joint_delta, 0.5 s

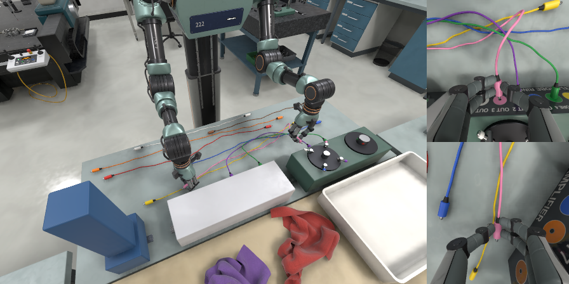R joints 24 9 69 8 -93 -31, 546 -310 886, 0 0 -100, 89 46 0, 6, tips 0 -12 145, 12 10 146, -12 10 146. L joints 25 -6 78 -6 -103 -95, 555 194 944, 1 0 -100, 11 99 0, 5, tips 0 12 145, 12 -11 146, -12 -10 146. Torso joints 861. Base. Camera 934 -335 1571, -61 22 -76, 38 93 -3

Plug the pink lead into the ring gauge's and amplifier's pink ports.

R494498598500410176494t500521489i500484493m500485493 L505500491500503496495t500482491i500512495m500513495 B500500500
